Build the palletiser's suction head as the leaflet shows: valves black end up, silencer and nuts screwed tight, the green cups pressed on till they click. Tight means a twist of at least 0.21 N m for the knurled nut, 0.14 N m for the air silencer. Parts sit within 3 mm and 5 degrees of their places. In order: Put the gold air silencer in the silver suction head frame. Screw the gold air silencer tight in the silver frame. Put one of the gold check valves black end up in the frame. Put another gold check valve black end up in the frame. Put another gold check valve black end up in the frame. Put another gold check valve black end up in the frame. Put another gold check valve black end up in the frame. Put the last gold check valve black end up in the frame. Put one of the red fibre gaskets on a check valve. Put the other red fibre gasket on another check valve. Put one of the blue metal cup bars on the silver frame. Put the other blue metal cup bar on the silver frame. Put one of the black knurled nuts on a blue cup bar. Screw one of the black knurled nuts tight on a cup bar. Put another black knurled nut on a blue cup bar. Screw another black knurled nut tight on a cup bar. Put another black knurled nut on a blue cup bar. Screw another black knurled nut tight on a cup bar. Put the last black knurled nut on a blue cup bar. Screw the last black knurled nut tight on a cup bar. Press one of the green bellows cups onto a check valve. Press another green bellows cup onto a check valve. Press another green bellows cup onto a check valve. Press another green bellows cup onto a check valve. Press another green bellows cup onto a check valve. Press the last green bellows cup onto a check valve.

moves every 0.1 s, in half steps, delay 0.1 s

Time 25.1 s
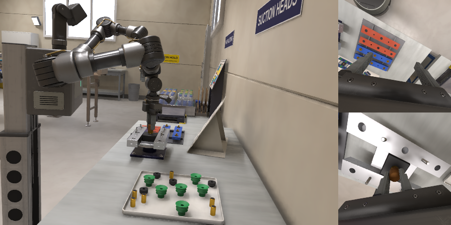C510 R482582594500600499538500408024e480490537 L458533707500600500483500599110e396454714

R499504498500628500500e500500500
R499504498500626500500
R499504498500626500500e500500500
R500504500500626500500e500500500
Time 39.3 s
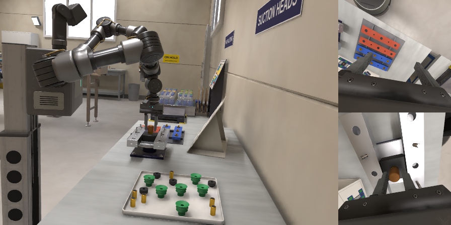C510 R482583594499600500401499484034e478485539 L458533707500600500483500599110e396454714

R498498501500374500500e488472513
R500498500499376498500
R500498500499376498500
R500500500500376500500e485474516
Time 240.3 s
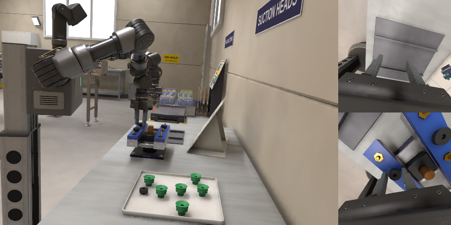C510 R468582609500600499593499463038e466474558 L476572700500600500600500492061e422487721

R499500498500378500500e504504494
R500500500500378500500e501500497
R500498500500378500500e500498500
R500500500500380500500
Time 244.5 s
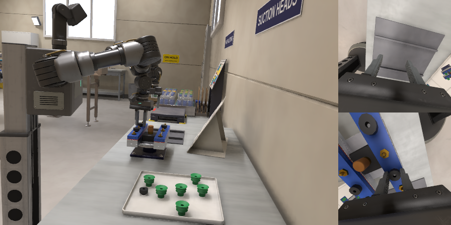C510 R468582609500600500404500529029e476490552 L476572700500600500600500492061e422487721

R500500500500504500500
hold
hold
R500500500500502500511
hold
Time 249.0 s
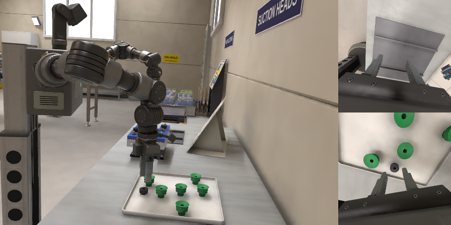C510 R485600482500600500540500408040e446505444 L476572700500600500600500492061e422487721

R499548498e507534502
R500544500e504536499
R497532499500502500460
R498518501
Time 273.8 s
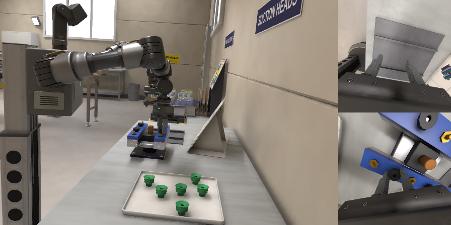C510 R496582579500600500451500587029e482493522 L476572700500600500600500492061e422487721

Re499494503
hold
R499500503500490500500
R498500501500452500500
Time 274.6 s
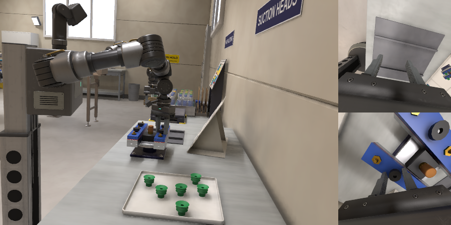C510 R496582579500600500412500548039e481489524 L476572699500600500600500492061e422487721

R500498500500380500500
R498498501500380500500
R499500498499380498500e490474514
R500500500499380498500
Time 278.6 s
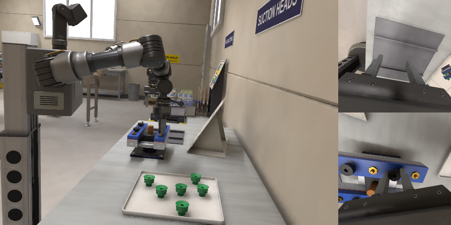C510 R496582579500600499507499400029e482491524 L476572700500600500600500492061e422487721

R499500498500620500500
R499500498500622500500e499500498
R499500498500622500500
R499500498500620500500e499494498
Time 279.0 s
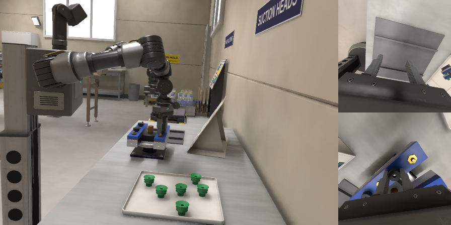C510 R496582579500600499428499430029e482492523 L476572700500600500600500492061e422487721

R499500498502622499500e499494498
R499500498502622499500
R499500498500622500500e499500498
R499500498500620500500
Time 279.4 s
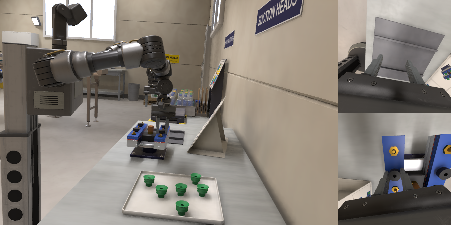C510 R496582579500600500400500510029e482492523 L476572700500600500600500492061e422487721

R499500498500616500500e498492501
R499500498500590500500e497490499
R499500498500560500500
R499500498500530500500
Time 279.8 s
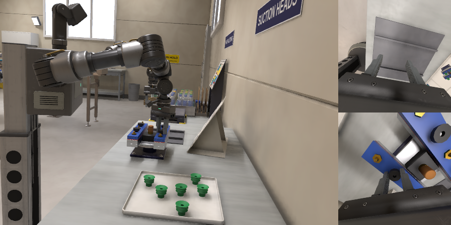C510 R496582579500600500426500567029e482491523 L476572700500600500600500492061e422487721

R499500498500512500500
hold
hold
R499500498500502500511
hold
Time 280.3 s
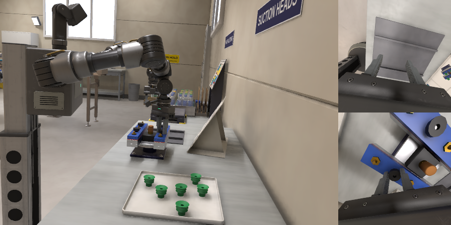C510 R496582579500600500429500571029e482491523 L476572700500600500600500492061e422487721

hold
hold
R500496500
R500482500
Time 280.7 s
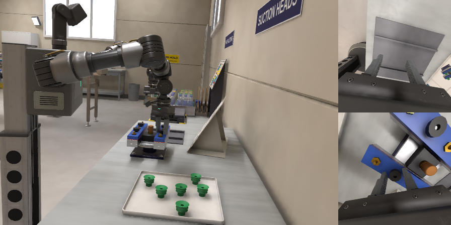C510 R495582579500600500430500571040e482491523 L476572699500600500600500492061e422487721

R499464496
R497452473500498500500
R493452445500494500500e485460446
R490476412500490500500e485474416
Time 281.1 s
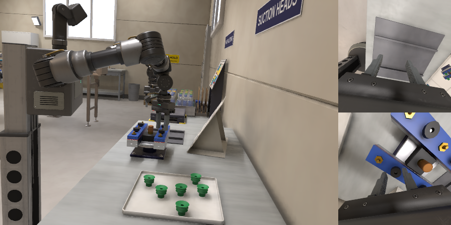C510 R495575575500600500429500570040e480485517 L476572700500600500600500492061e422487721

R488502388500488500512e485496393
R487524375501488502500e482512385
R487534375501488502500
R487542379500488500500
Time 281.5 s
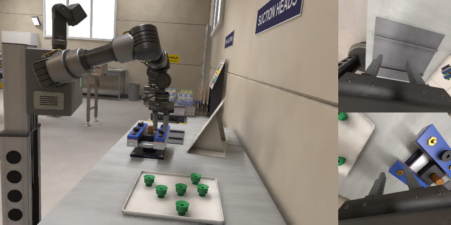C510 R493576552500600501423499564052e476486494 L476572699500600500600500492061e422487721

R486546384498488501500
R486548384498488501500
R488550383500488500500e458532407
R487550381500488500500
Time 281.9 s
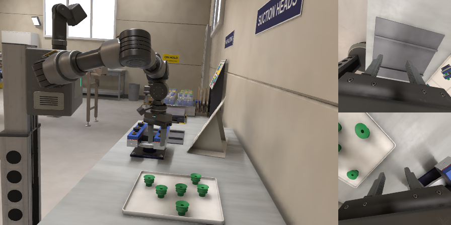C510 R491586528500600500418499557052e469494473 L476572700500600500600500492061e422487721

R488546383499488498500
R489542398497490499500
R491536414498492501500
R494526441500494500500
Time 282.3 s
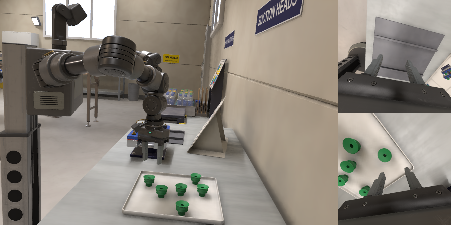C510 R489595505500600500414500550052e459501457 L476572699500600500600500492061e422487721

R495516463500496500500
R498506482
hold
hold
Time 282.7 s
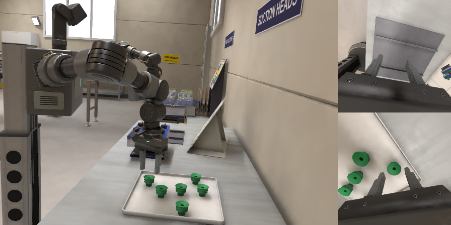C510 R488598498500600501412499548052e456503453 L476572699500600500600500492061e422487721

hold
hold
R500510500500496500500
R500524500500494500500
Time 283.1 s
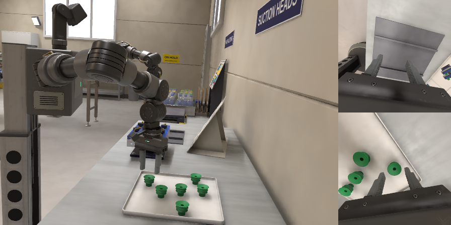C510 R488598498500600500412500548052e457503454 L476572699500600500600500492061e422487721

R499536498500494500500
R501540497
R500534500e504528501
R500524500499500498479
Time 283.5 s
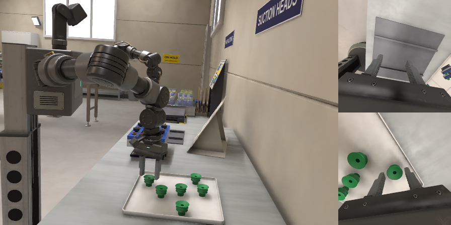C510 R488605498499600500411499545052e458508454 L476572699500600500600500492061e422487721

hold
hold
hold
R500500500
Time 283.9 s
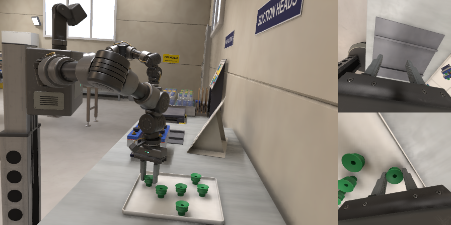C510 R488608498500600500411500545036e458509454 L476572699500600500600500492061e422487721

hold
R500498500
R499482504
R501464515500498500500
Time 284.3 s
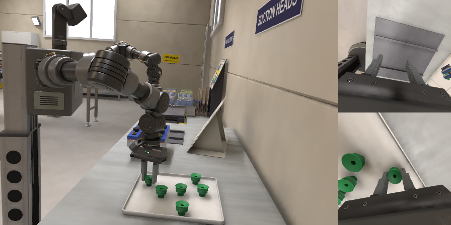C510 R488607498500600500411500545032e458508454 L476572699500600500600500492061e422487721

R504448547
R508442582501496502500
R512440604500494500500
R512442610e553452583
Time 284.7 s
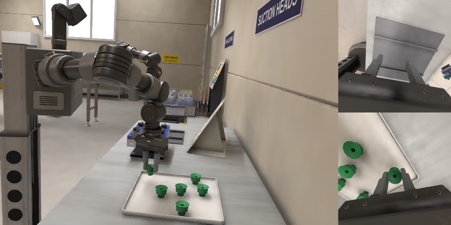C510 R489597510500600500410500543032e464502463 L476572699500600500600500492061e422487721

R511442613500496500500 Le497494499
R511440613501494502500
R509440614501494502500e537444599
R511444613500494500500e529440604
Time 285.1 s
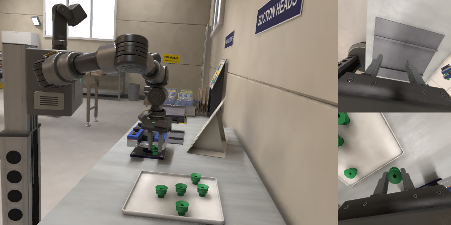C510 R491584533500600500408500540032e473491482 L476572700500600500600500492061e422486721

R512448617500494500500e525452606
R511454619e521466607
R511464621500496500500e518476610
R512474623502494499500e514484616
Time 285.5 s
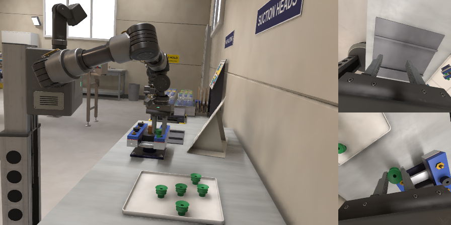C510 R493574557500600500407500537032e478483505 L476572700500600500600500492061e422486721

R513486625502492499500e508492618
R511492628500494500500
R511496628500494500500
R513496627502494499500
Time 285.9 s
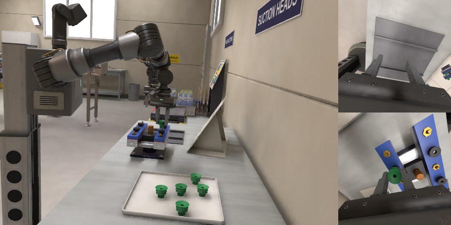C510 R496571584500600500405500532032e478483531 L476572699500600500600500492061e422486721

R513496625502494499500
R511498621500494500500
R509500609499496498500
R509502592501496497500
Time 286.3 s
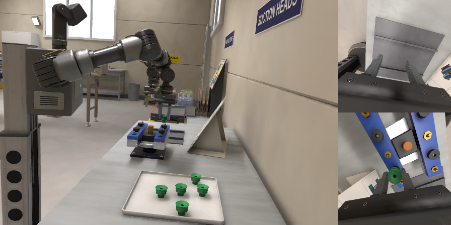C510 R498571609499600500404499528032e472486558 L476572699500600500600500492061e422486721

R507510557
R505518526
hold
R502506499
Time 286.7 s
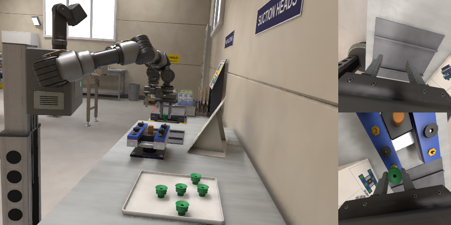C510 R498573620500600500404500527032e469490567 L476572700500600500600500492061e422486721

hold
hold
hold
R501506497
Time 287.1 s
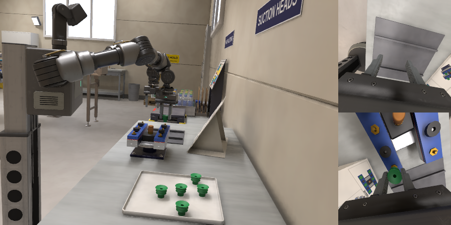C510 R499573620500600500404500527032e469490567 L476572700500600500600500492061e422486721

R503512497e500500500
R501516497
R500512500
R500508500
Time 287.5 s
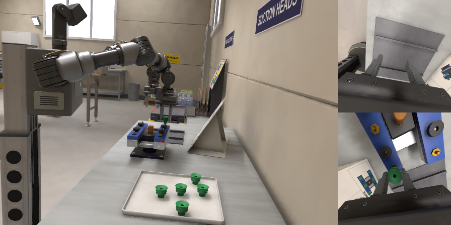C510 R499576620500600500404500527032e469491566 L476572700500600500600500492061e422486721

hold
R500504500500500500490
R500504500500500500490
R500504500500500500490
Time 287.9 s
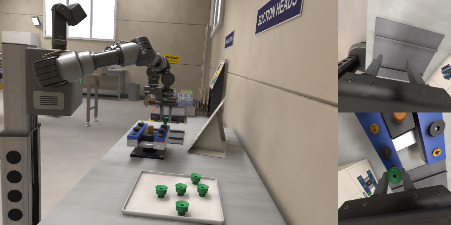C510 R499576620500600500404500527032e469491566 L476572700500600500600500492061e422486721

hold
R500508500
R500518500
R500520500500500500490
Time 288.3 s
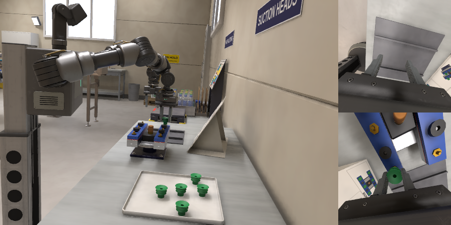C510 R499577620500600500404500527034e469492567 L476572700500600500600500492061e422486721

R499522498500500500490
R500524500500500500490
hold
R499520498
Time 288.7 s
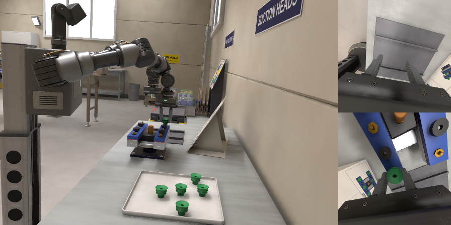C510 R499578620501600501404500527037e470492566 L476572699500600500600500492061e422486721

R499510498
R499502498
R499496498
R499492498
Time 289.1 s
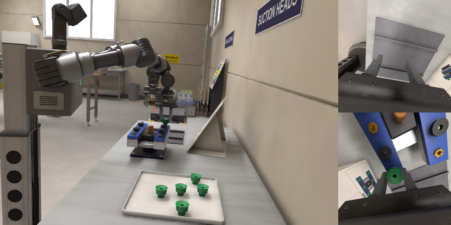C510 R499578620500600501404500527037e470492566 L476573700500600500600500492061e422486721

hold
hold
R500492500498500501514
hold
hold
